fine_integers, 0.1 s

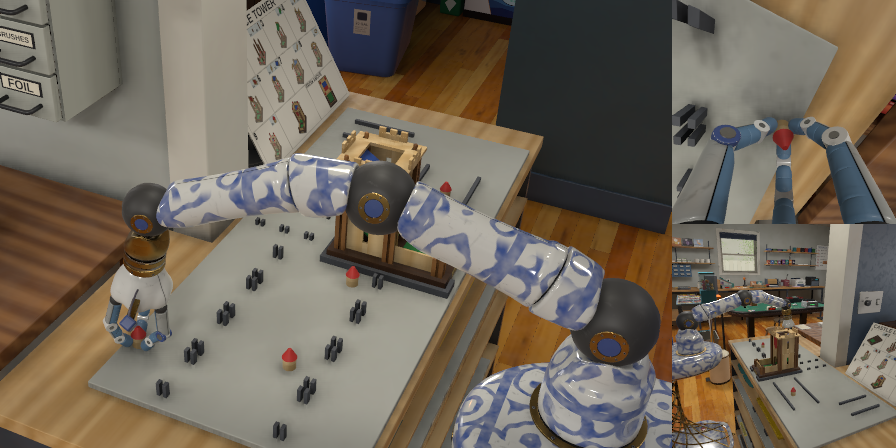R 730 96 30, 16 0 -99, 97 -17 16, 17, tips 0 -17 147, 12 7 147, -15 8 147. Base. Camera 62 980 991, 30 -77 -57, -92 -39 4
73035,9621,3016,23161,19539,1917,1687,0,-1746,14691,1238,732,14708,-1528,847,14688,0,0,0

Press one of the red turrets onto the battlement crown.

73054,9629,4183,23144,19530,1947,957,0,854,13091,-1862,-1068,12109,1572,-953,12188,10,2,6
